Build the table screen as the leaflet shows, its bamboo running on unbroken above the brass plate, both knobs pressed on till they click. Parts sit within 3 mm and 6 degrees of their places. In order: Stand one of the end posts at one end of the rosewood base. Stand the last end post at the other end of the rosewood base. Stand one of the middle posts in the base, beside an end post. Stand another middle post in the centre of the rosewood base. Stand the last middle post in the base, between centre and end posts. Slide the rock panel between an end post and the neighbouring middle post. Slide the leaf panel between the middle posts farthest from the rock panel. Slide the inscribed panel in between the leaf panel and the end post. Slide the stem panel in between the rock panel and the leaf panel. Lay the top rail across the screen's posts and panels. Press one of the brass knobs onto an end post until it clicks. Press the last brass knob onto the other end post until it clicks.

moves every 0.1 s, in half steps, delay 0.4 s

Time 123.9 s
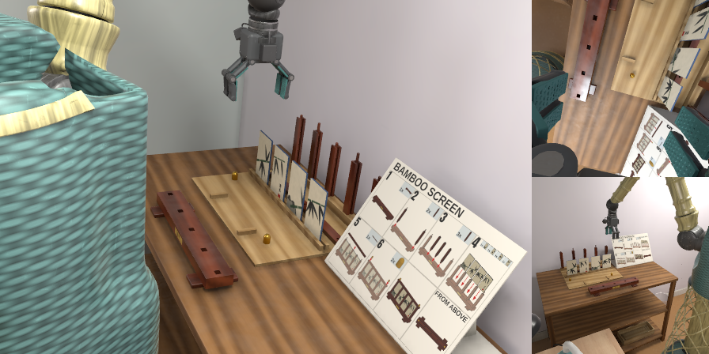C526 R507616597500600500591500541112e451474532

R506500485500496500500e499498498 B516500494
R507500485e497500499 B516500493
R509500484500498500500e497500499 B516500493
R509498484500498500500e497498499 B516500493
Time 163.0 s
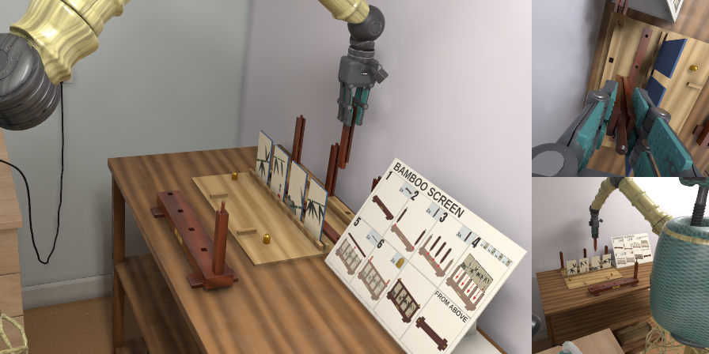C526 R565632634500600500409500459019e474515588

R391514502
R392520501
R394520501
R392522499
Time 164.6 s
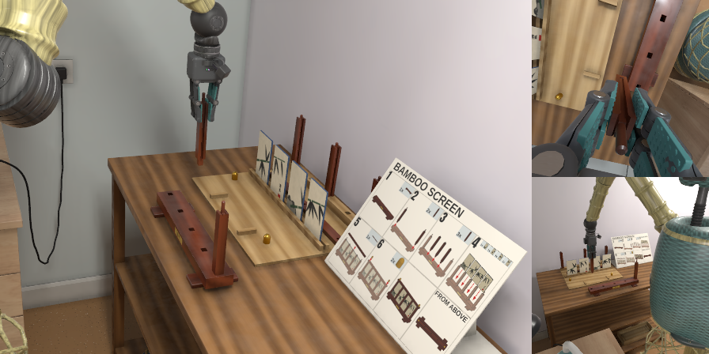C526 R473642634500600500409500459019e415489590

R489522499
hold
hold
hold
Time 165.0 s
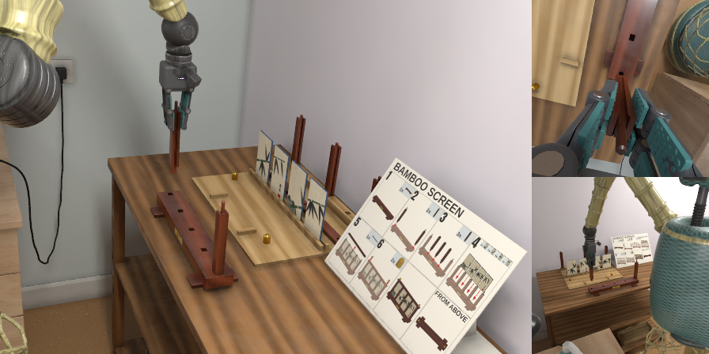C526 R458649634500600500408500460019e407491592

R498516501
R499534503
R499546504
R499546503
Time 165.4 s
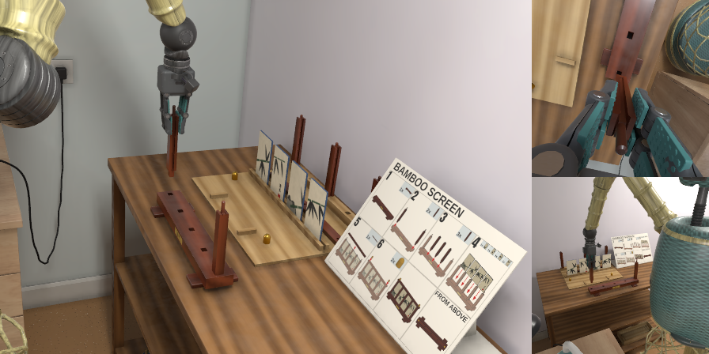C526 R458651634499600500408499460019e408492593

R498538501
R500530500
R500522500
R500518500
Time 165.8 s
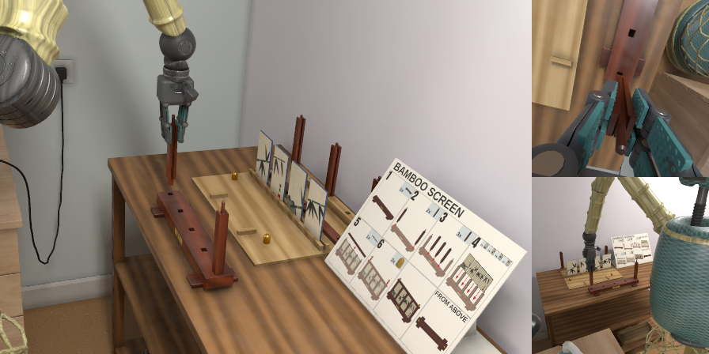C526 R458659634499600500408499460019e412495597

R497516499
R497516499
R500516500
R500514500
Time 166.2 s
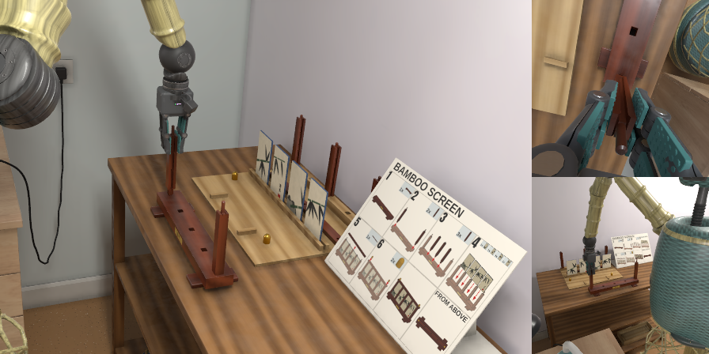C526 R458665634499600500408500460019e416500601

R500508500
hold
hold
R499500498500500500515
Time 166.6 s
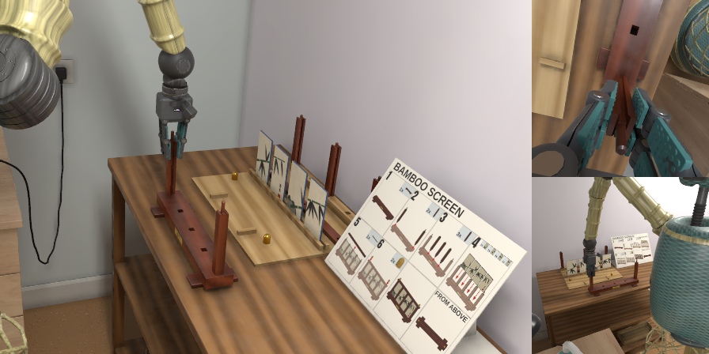C526 R458669634500600500408500460019e419502603

hold
R500500500
hold
R498500501
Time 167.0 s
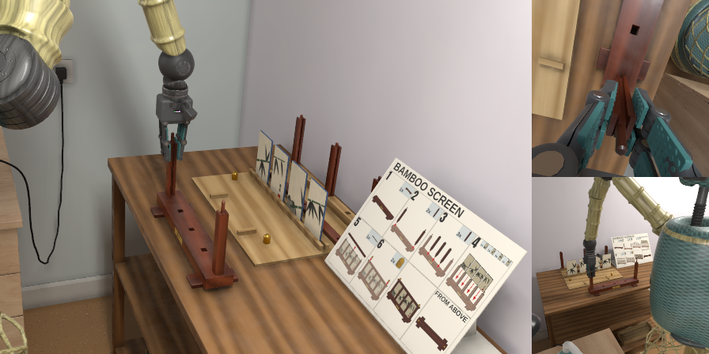C526 R458670634500600500408500460019e419503604

hold
hold
hold
hold
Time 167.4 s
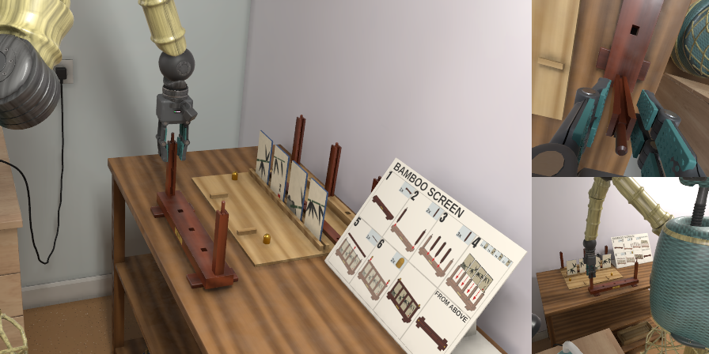C526 R458670634499600500408500460035e419503604

hold
hold
R500476500500500500512
R500448500
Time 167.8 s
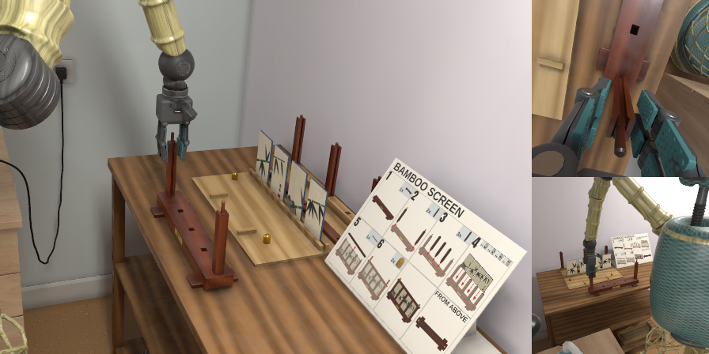C526 R458670634499600500408500460035e419503604

R499420498
R503404501
R527418524e468470469
R555448549
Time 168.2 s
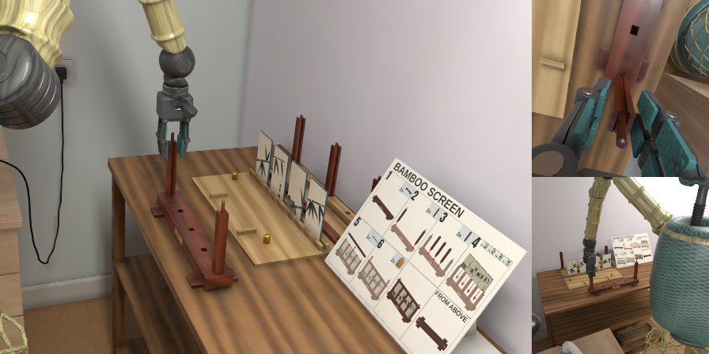C526 R458666635499600500408499460041e418501603

R575478565
R584498570
R583504569
R583502569
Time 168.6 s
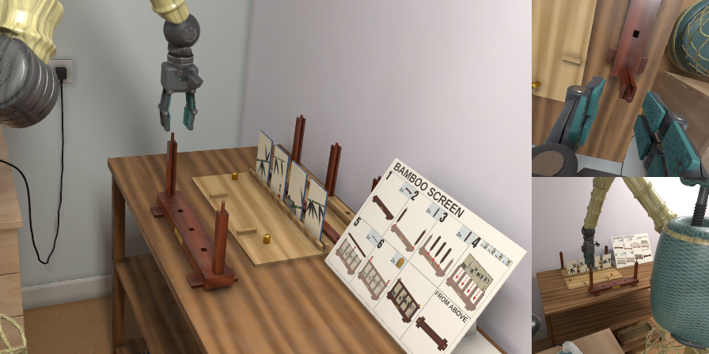C526 R461648638500600501408500460047e409492594

R581502569501498497500
R584504570
R584502570
R584502570
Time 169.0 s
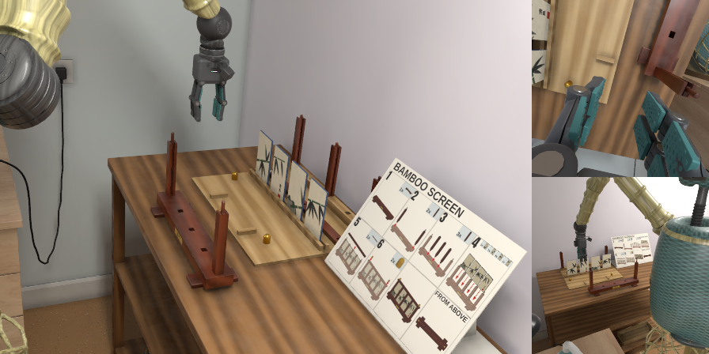C526 R479647653499600500408499460046e416499601

R584502570
R583504569
R582502571
R584502570
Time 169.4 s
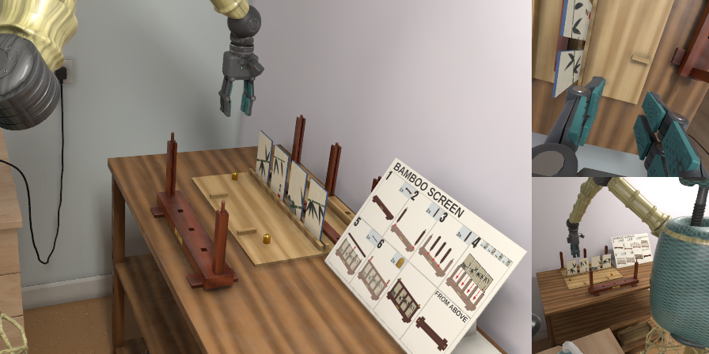C526 R498647668499600499409499459047e426510609

R586502570
R583504569
R578506566
R572508560503498497500
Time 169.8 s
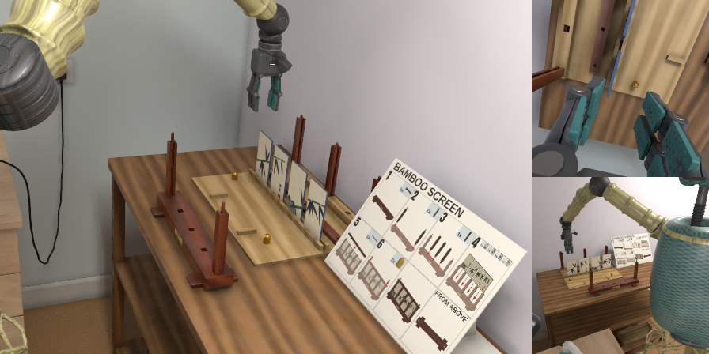C526 R516647684500600499409499459047e439524615

R560514551
R547520539
R530526526
R515526514
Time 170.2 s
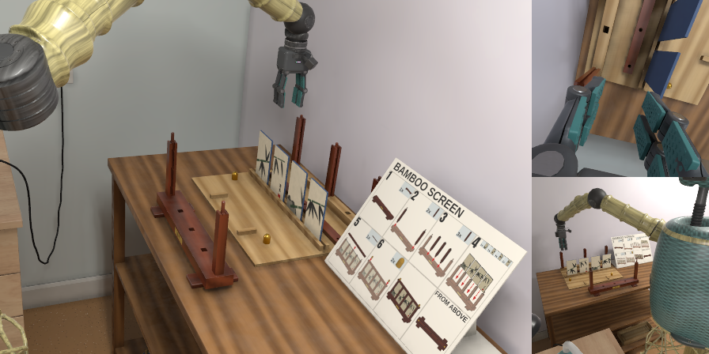C526 R534648698500600499409499458047e453543620

R504516505
hold
hold
hold
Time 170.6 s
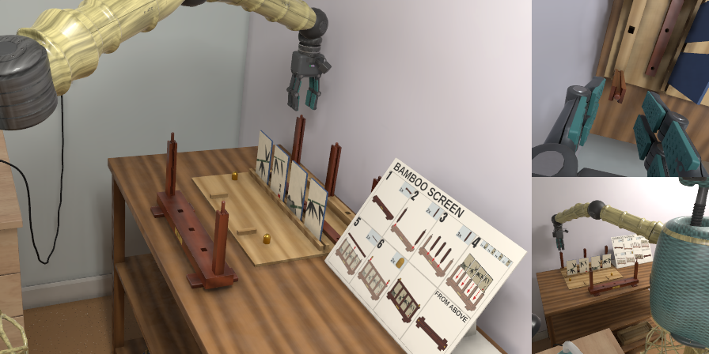C526 R543653706501600500409500458047e463561621

R498522501
R498546501500500500485
R500560500
R501560502
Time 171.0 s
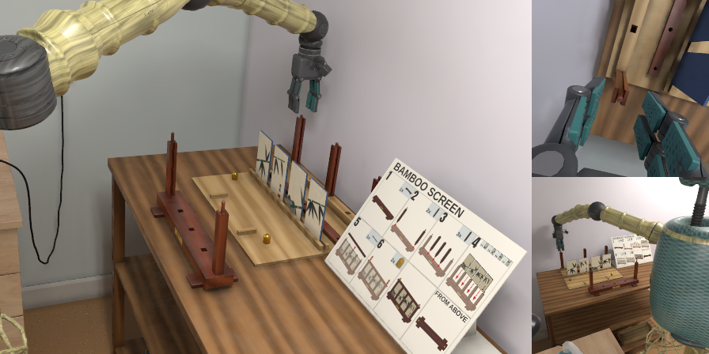C526 R543654706501600500409501458047e464563621

R499550498
R497532499
R498514501
R498502501
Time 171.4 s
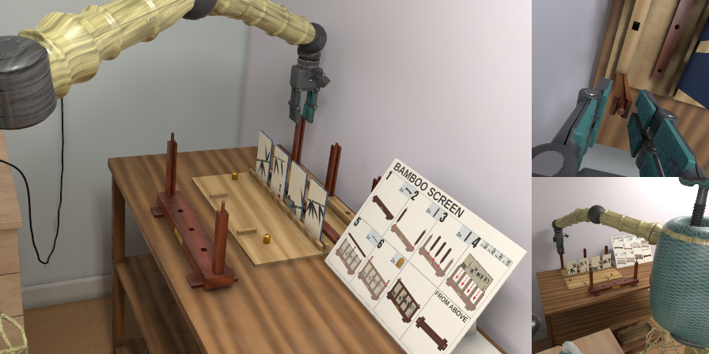C526 R543664706501600500409501458032e465568622

hold
R497498499500500500469
hold
hold
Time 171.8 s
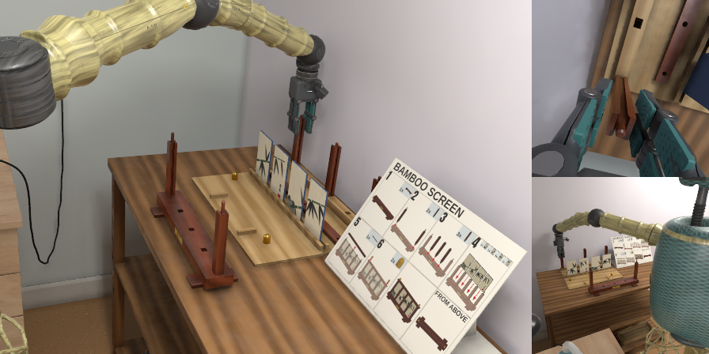C526 R543671706501600500409501458032e466574622

hold
hold
hold
R498484501
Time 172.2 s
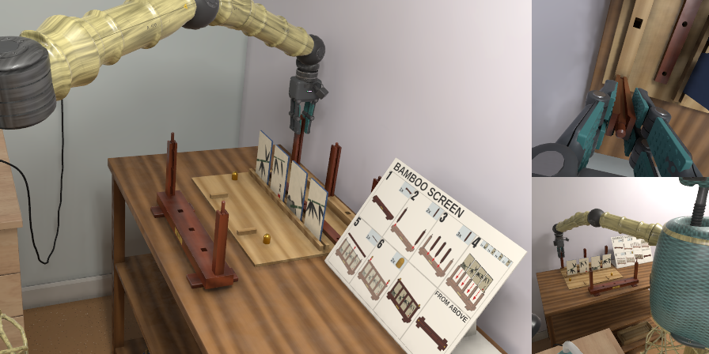C526 R543671706501600500409501458019e466573622

R498466501
R498444501
R497426497
R494408494
R490396489
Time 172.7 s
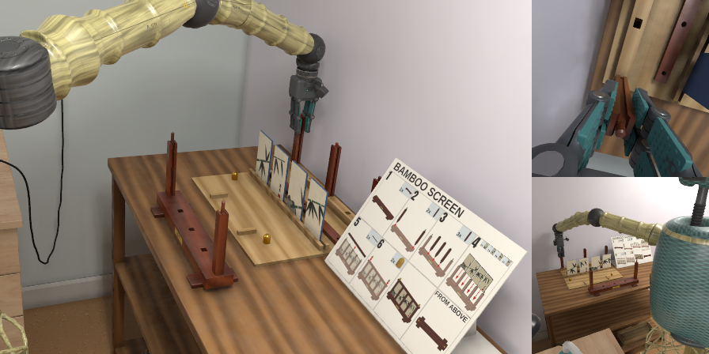C526 R543669706501600500409501458019e466573622

R482392479
R472398469
R458412453
R449428439
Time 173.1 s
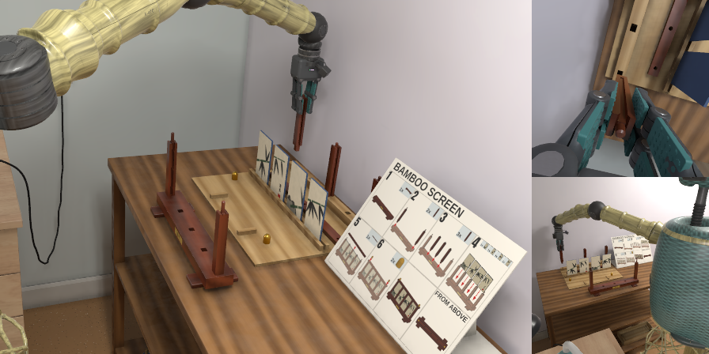C526 R542652706501600501409501458019e464562621

R438450426
R431470418
R431492416e433418470
R428506415
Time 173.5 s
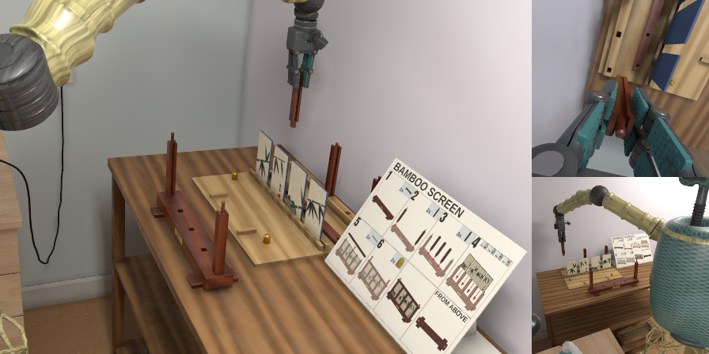C526 R536632697501600501409501458019e456539616

R428516415
R430520414
R431522416498502501500
R431524416
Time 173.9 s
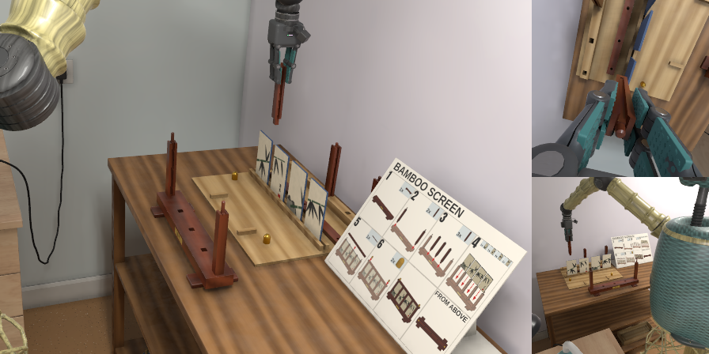C526 R522627679501600501409502458019e442517609

R431524416
R430522414
R431522416
R431522416
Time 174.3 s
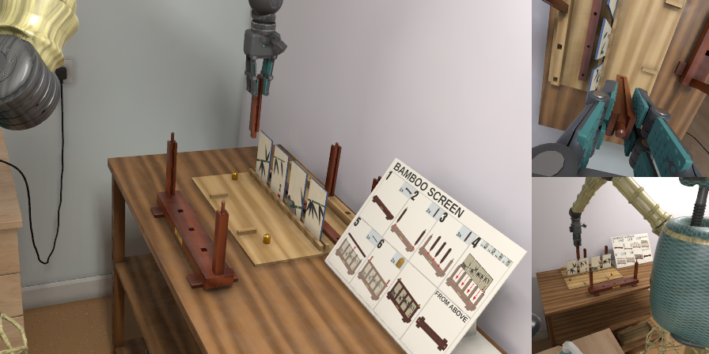C526 R507631661501600501409502459019e431504602

R431522416
R431522416
R433522417499502503500
R433524417
